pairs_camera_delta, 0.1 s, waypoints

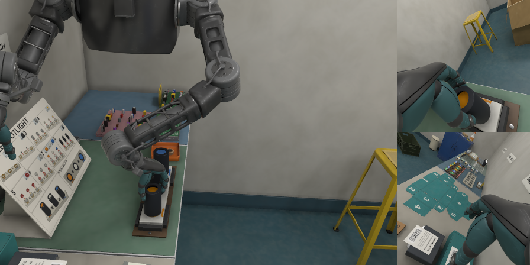R -431 80 769, -5 87 48, -3 48 -88, 96, tips 15 -12 123, 21 106 124, 4 106 125, -13 107 122. L -141 181 1095, -5 87 49, -69 32 -64, 52, tips 14 -12 125, 24 -78 125, 6 -78 126, -10 -43 56. Base. Camera 1626, 5 -87 -48

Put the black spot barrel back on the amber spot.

R: position x=+0 y=+0 z=+1 | L: position x=+0 y=+1 z=+0 rotation rx=+0.0 ry=-0.6 rz=-0.9 grip=+19 thumb thumb_x=+1 thumb_y=+9 thumb_z=+0 index index_x=+0 index_y=-10 index_z=+0 middle middle_x=+0 middle_y=-12 middle_z=+0 ring ring_x=+0 ring_y=+1 ring_z=+5 | base forward=+0 left=+0 turn_left=+0.0
